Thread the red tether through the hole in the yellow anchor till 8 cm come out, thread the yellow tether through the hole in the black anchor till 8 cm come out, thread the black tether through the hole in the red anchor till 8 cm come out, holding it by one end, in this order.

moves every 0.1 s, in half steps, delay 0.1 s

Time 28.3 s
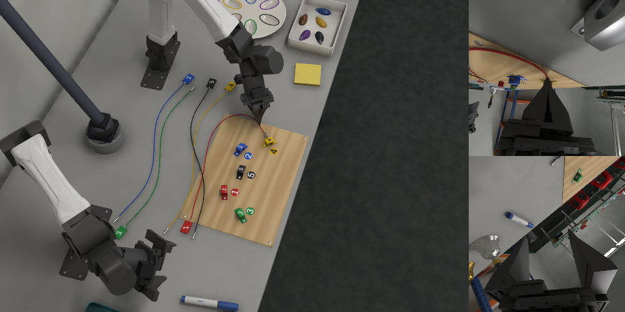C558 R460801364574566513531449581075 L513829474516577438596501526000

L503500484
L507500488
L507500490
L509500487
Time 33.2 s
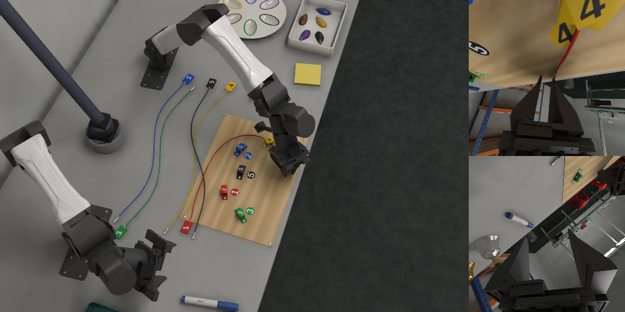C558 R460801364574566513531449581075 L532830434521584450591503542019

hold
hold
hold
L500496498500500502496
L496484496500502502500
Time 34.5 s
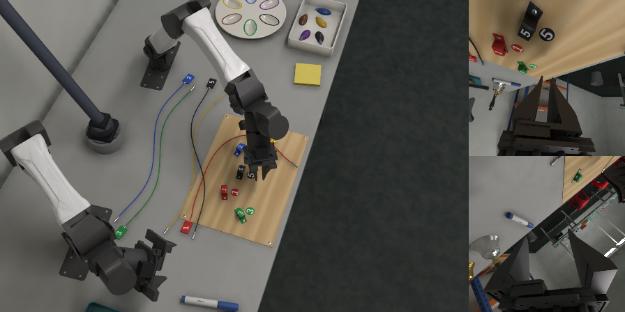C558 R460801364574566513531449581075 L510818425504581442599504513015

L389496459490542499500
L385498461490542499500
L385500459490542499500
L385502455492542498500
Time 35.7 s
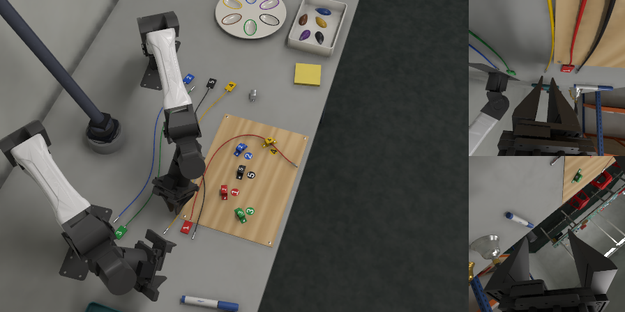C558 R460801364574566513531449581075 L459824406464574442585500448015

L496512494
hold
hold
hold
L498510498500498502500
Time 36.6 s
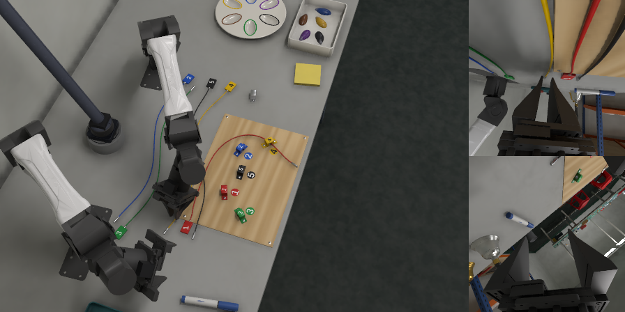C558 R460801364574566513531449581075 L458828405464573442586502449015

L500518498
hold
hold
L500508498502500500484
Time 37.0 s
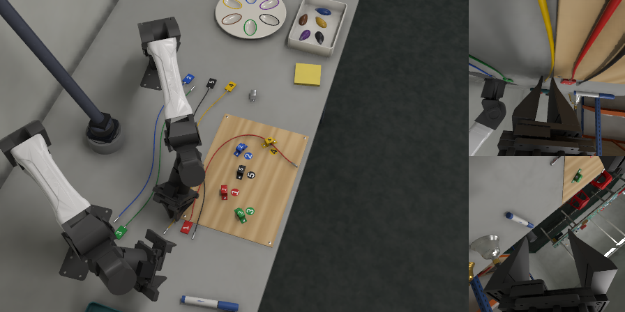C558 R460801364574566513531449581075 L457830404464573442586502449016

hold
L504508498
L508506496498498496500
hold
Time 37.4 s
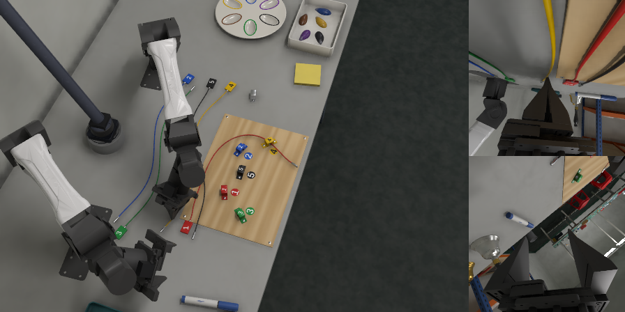C558 R460801364574566513531449581075 L457830405462573443586504449000

hold
L506498498
L506486498
L506478498
L506472498
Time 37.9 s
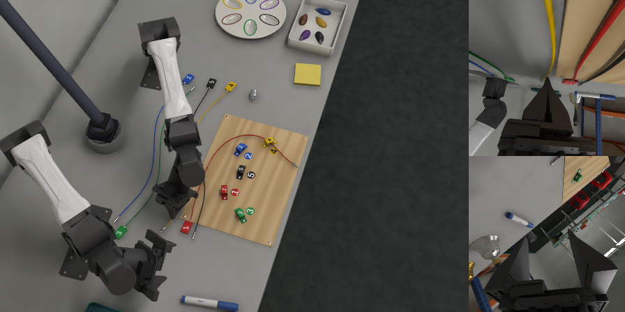C558 R460801364574566513531449581075 L457829405463573443586503449000

L504478498
hold
hold
hold
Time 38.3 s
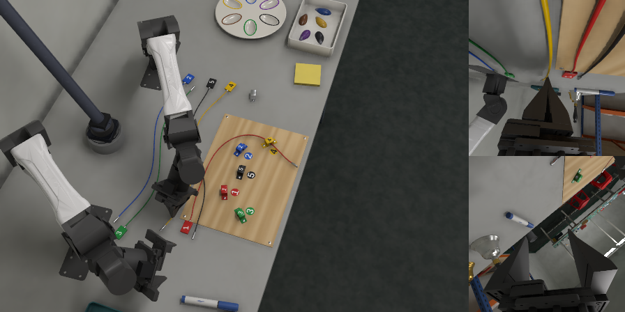C558 R460801364574566513531449581075 L457826404464573442586503449000

hold
hold
hold
hold
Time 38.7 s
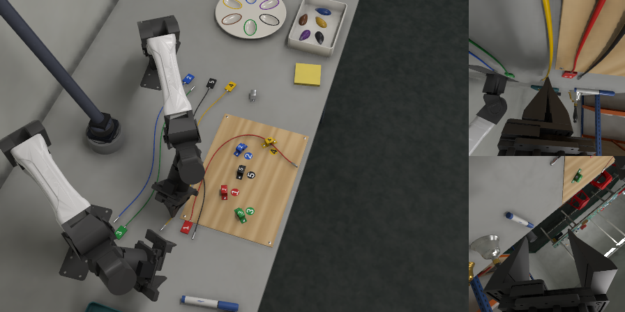C558 R460801364574566513531449581075 L457826404464573442586503449000

hold
hold
hold
hold
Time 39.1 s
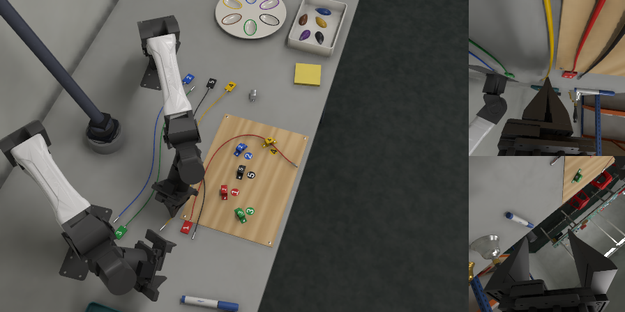C558 R460801364574566513531449581075 L457826404464573442586503449000

hold
hold
hold
hold
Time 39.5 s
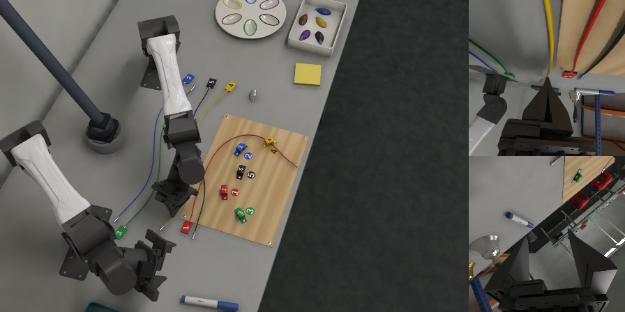C558 R460801364574566513531449581075 L457826404464573442586503449000

hold
hold
hold
hold
hold
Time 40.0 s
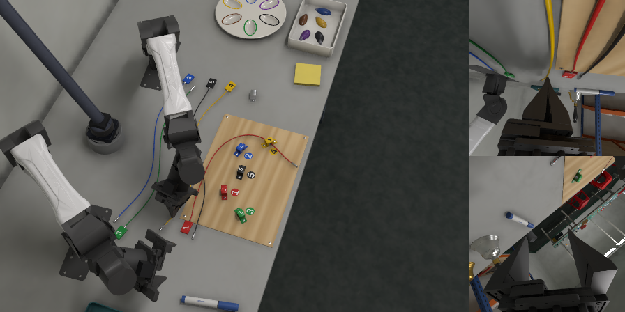C558 R460801364574566513531449581075 L457826404464573442586503449000

hold
hold
hold
hold
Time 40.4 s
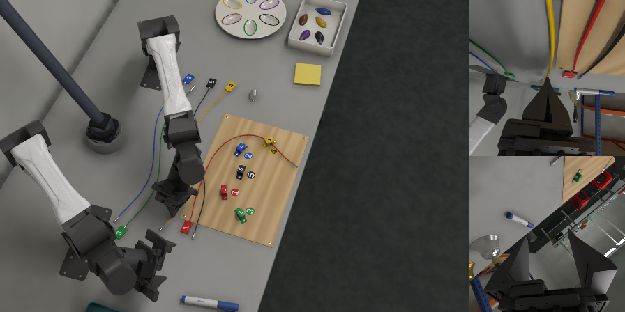C558 R460801364574566513531449581075 L457826404464573442586503449000

hold
hold
hold
L504490502500496498500
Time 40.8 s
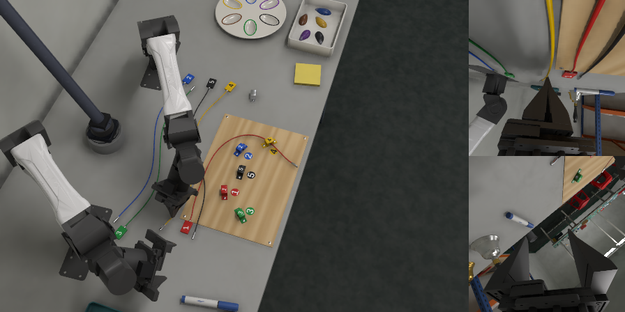C558 R460801364574566513531449581075 L457826404464573442586503449000

L506482504500490498500
L511468511502476500500
L517454517502464500500
L525442520500452498500
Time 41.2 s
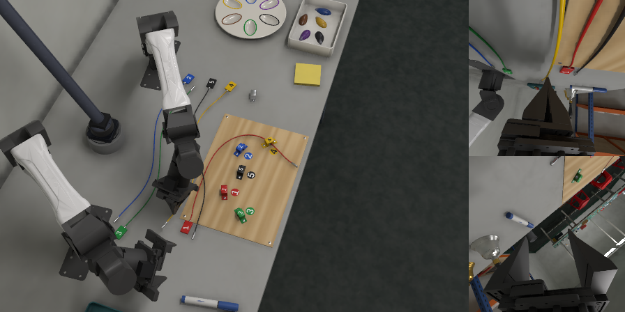C558 R460801364574566513531449581075 L459822406470574440591503458000

L530440524500446498500
L534448530500442498500
L536458534500442500500
L538466538500442500500
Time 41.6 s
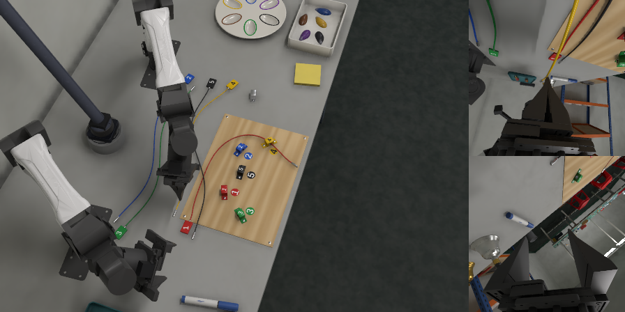C558 R460801364574566513531449581075 L464812411492574433600502490000

L538472538500444500500
L540474540500442498500
L541476542502442498500
L541478544502442500500
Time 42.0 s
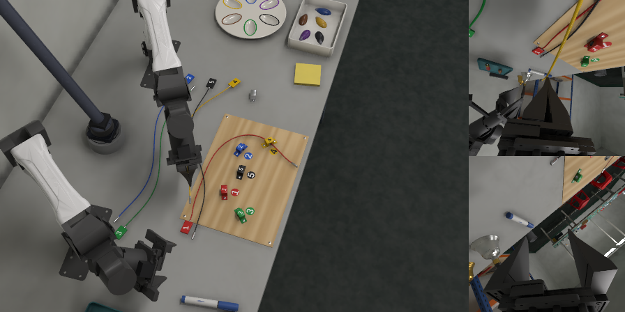C558 R460801364574566513531449581075 L471807417517574435596501527000

L537484544502442500500
L531494548502442500500
L523502553502442500500
L518508557502442500500
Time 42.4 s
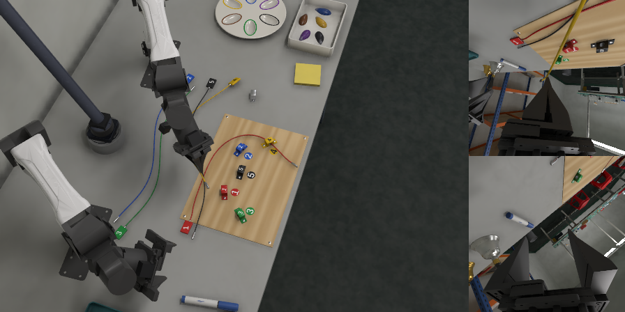C558 R460801364574566513531449581075 L478805425539574446580501559000

L514512559502442500500
L516516557502442500500
L516520557502442500500
L513528553502444498500
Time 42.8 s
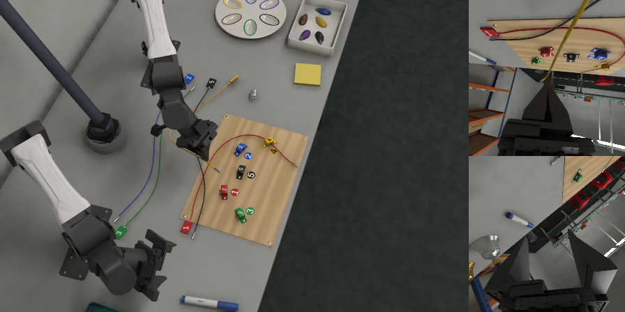C558 R460801364574566513531449581075 L481807435556575464553500585000

L509542550502448498500
L508552540502452500500
L506554532502458500500
L503544522502470500500
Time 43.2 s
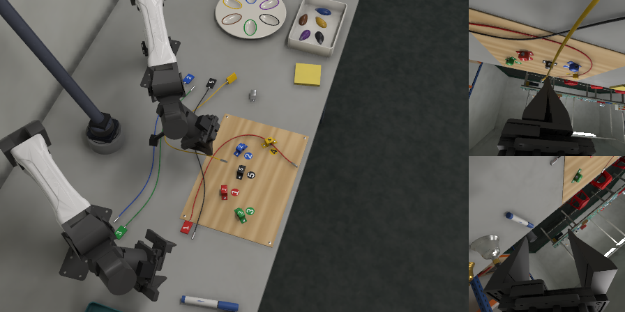C558 R460801364574566513531449581075 L483814443565574484524500597000

L503530516502480500500
L502514508
hold
hold
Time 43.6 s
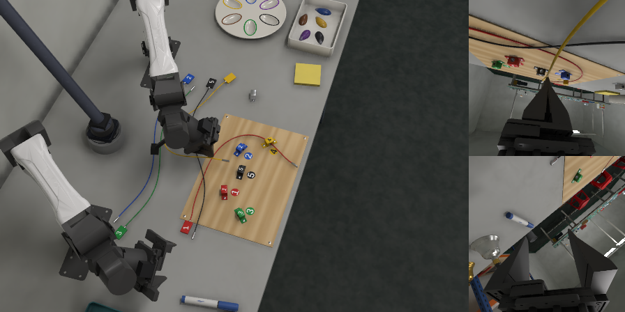C558 R460801364574566513531449581075 L483819445566574492513500599000

hold
hold
hold
hold
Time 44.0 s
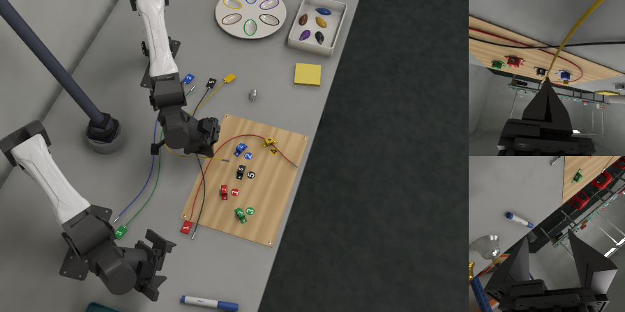C558 R460801364574566513531449581075 L483819445566574492513500599000

hold
hold
hold
L504510502502502500500
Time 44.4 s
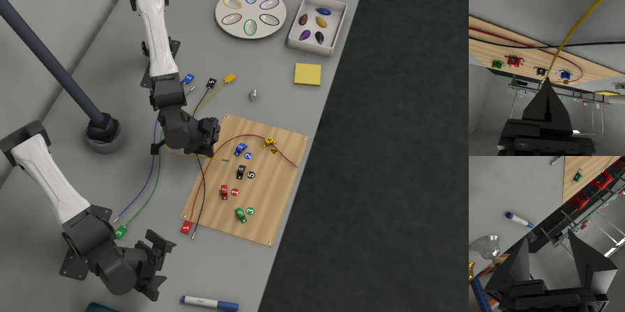C558 R460801364574566513531449581075 L483819445566574492513500599000

L508520500502504502500
L510534497502508506500
L514542497502512508500
L516536497
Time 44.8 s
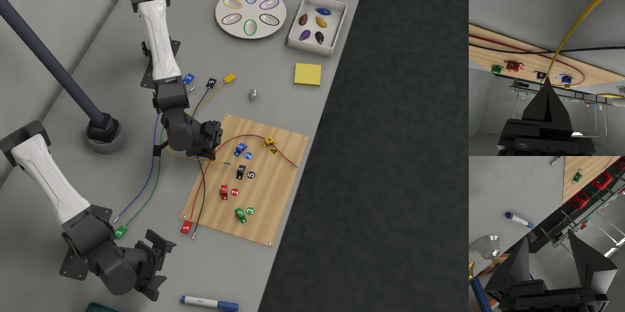C558 R460801364574566513531449581075 L484823445564576490515499599000

L518526495502508504500
L516514495
L512508495
hold
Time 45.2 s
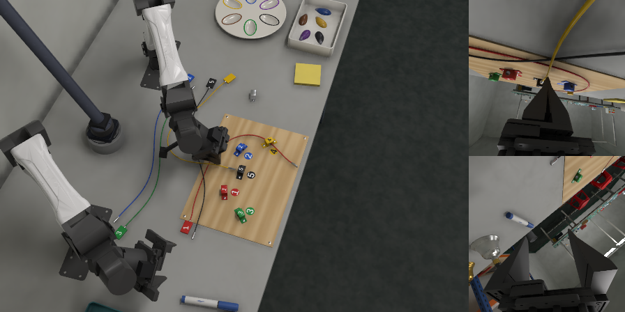C558 R460801364574566513531449581075 L487827444562577489519499598000

hold
hold
hold
hold
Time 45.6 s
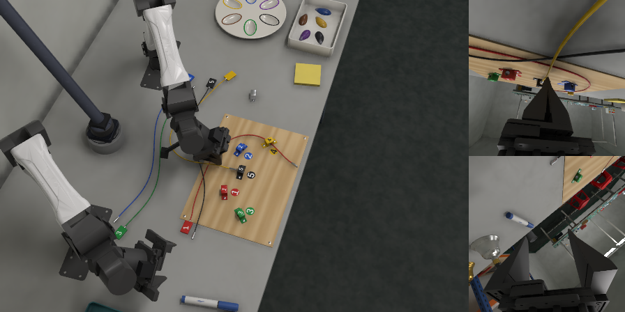C558 R460801364574566513531449581075 L488828444562577489519499598000

hold
hold
hold
L502502498
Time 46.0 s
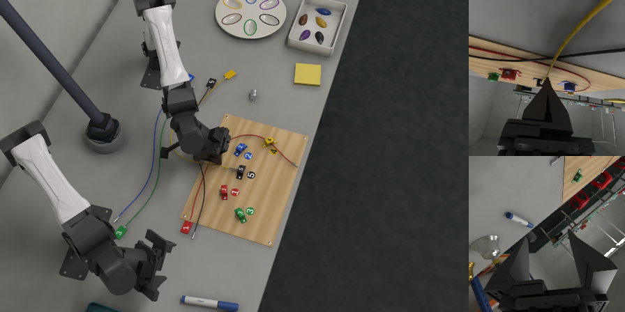C558 R460801364574566513531449581075 L488828444562577489519499598000

L506502498
L508502498
L510500497
L510500497
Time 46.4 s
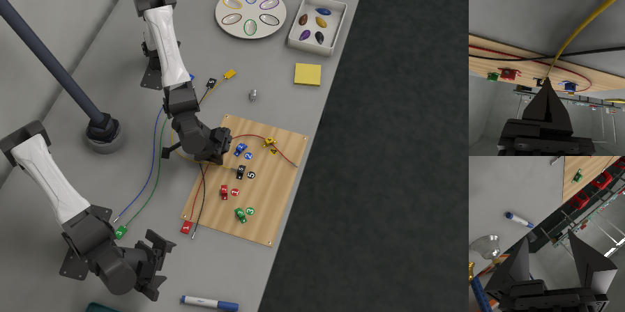C558 R460801364574566513531449581075 L489828444562577489519499598000

L512500495
L510502495
hold
hold
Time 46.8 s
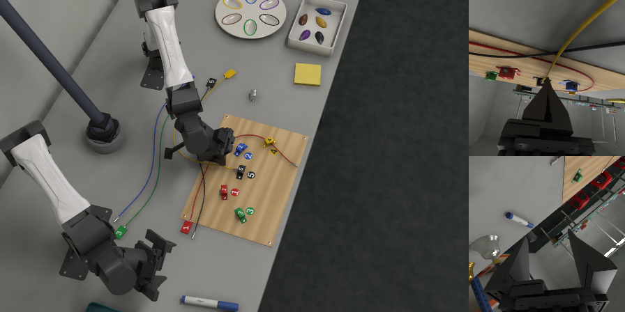C558 R460801364574566513531449581075 L491828443562577489519499598000

hold
L508500496
L518502493
L529502488
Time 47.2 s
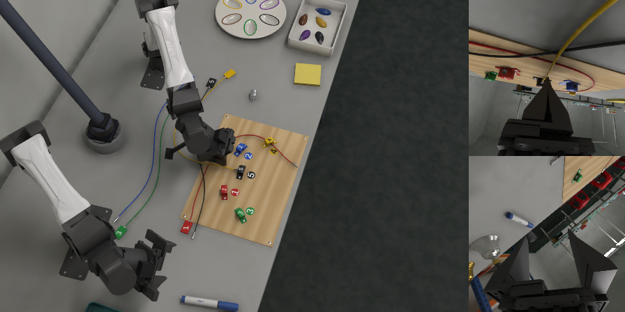C558 R460801364574566513531449581075 L491828443562578489519498598000

L537502484
L535500484
L527500486500502500540
L515500491498500500540
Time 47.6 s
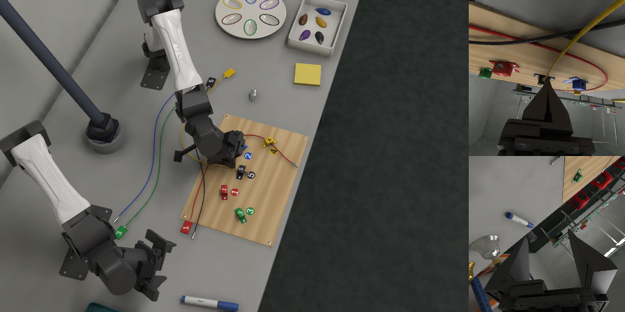C558 R460801364574566513531449581075 L497828441562578489519498598000

L508500494498500500540
L503498488494500498520
L503498486
hold
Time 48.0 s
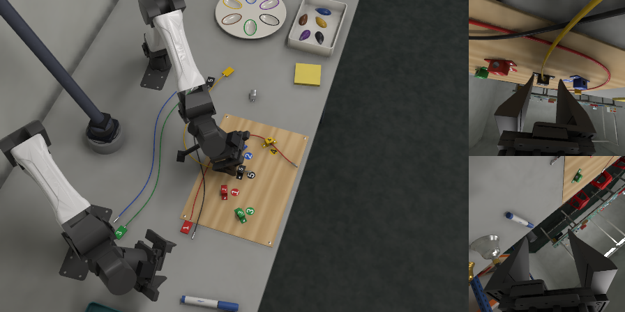C558 R460801364574566513531449581075 L499828441562577489520498598046

hold
hold
hold
hold
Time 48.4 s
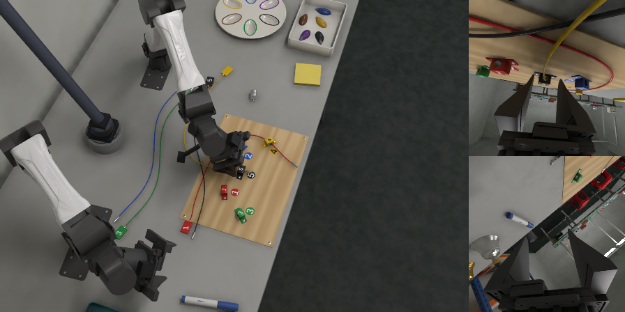C558 R460801364574566513531449581075 L499828441563577489520498598046

L504496496500504504500
L512490493500506508500
L525490488503510512500
L539494486505512514496
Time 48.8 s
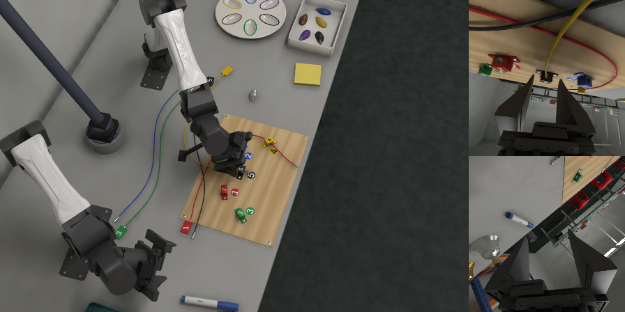C558 R460801364574566513531449581075 L500827440560579487522499598046

L545504489505512514500
L544514493503508512500
L532520500
L518520501502502504500
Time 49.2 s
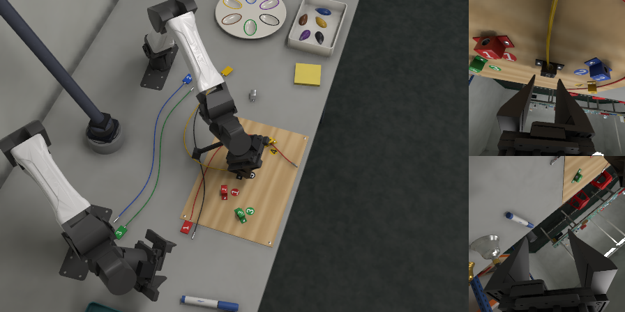C558 R460801364574566513531449581075 L508828438553584486527499596042

L508514500
L504506498
hold
L502500498498502500460
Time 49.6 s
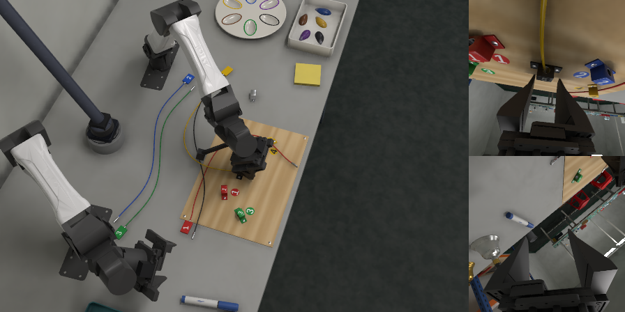C558 R460801364574566513531449581075 L510830438552584487527498596042

L502502498498502500460
L500502498500502500463
L500500498
hold
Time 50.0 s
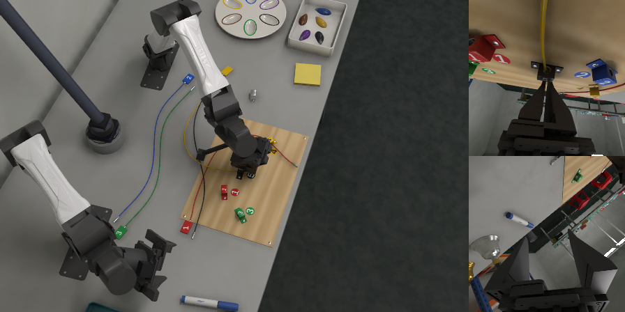C558 R460801364574566513531449581075 L510830438552584486528499596005

hold
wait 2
L510502495
L521502491
L537504484500500502500
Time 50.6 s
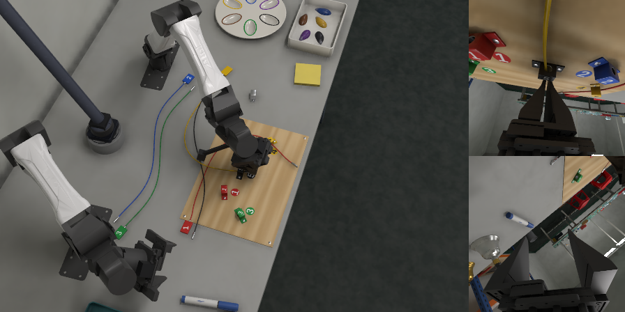C558 R460801364574566513531449581075 L511830437552584486528499596004

L547504479500500504500
L553502475
L555502475500502504500
L555502475
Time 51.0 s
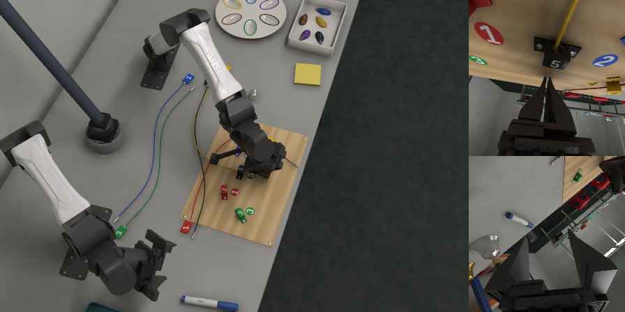C558 R460801364574566513531449581075 L520830434551585487528498596004

L555502475
L547504479500500502500
L537502486500500502515
L522502493
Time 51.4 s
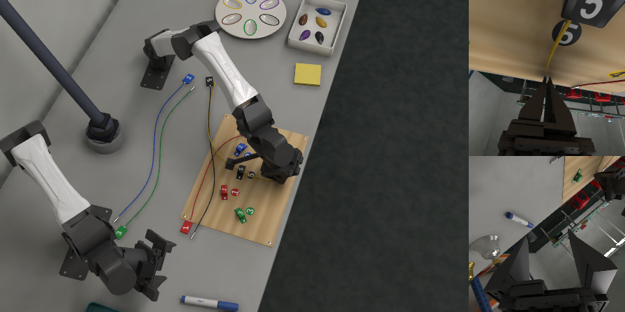C558 R460801364574566513531449581075 L529830430550586487528499596004

hold
hold
hold
hold
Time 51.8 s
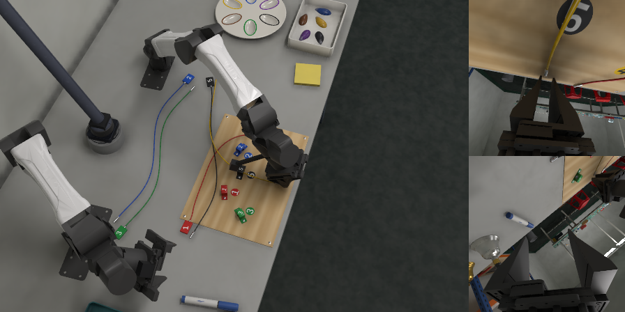C558 R460801364574566513531449581075 L531830429550586487528499596019

hold
hold
hold
hold
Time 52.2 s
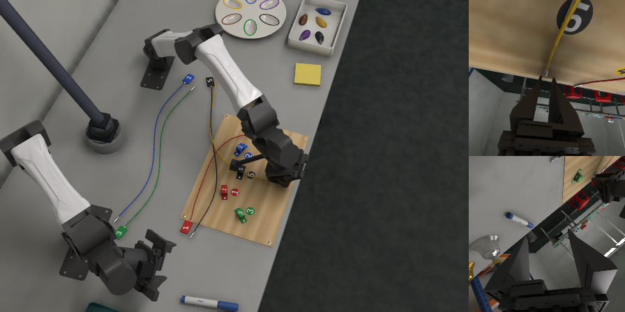C558 R460801364574566513531449581075 L531830429550586487528499596019

hold
hold
L500494500500506502496
L498482498500512502500
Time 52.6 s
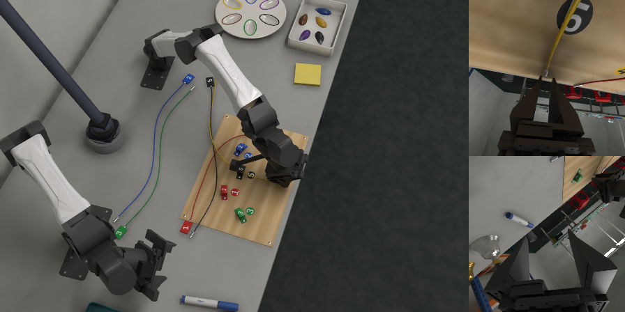C558 R460801364574566513531449581075 L531830429550586486528499596019

L486462495500526500500
L471442488498538498500
L453440479496552498500
L436450466494562498500
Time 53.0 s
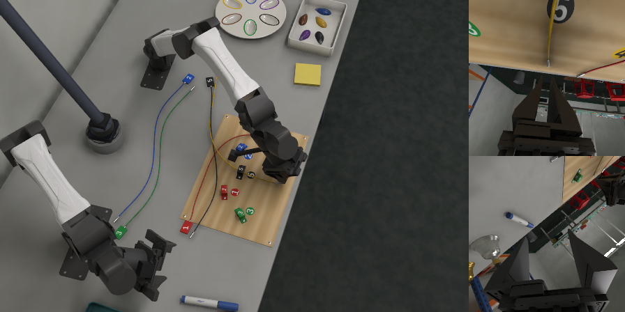C558 R460801364574566513531449581075 L528822428547585477544500590015

L423466461492566498500
L419478461492568498500
L417490461492568496500
L419494461492568496500
